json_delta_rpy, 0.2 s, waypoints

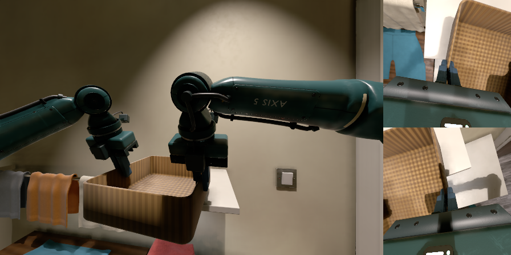R 415 -25 517, 40 -10 -91, -26 -96 -1, 5. L 486 191 521, 40 -12 -91, -28 -96 1, 5. Base. Head 0 0. Camera 119 0 648, 100 0 0, 0 -100 0

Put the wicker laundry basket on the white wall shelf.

{"right": {"position": {"x": 25.9, "y": -7.4, "z": -0.1}, "rotation": {"roll": 1.0, "pitch": -0.5, "yaw": 2.0}, "grip": 0.00}, "left": {"position": {"x": 18.5, "y": -6.9, "z": -0.1}, "rotation": {"roll": -1.0, "pitch": 0.0, "yaw": 0.5}, "grip": 0.00}, "base": {"forward": 0.0, "left": -0.2, "turn_left": 0.0}, "head": {"pan": 0.0, "tilt": 0.2}}
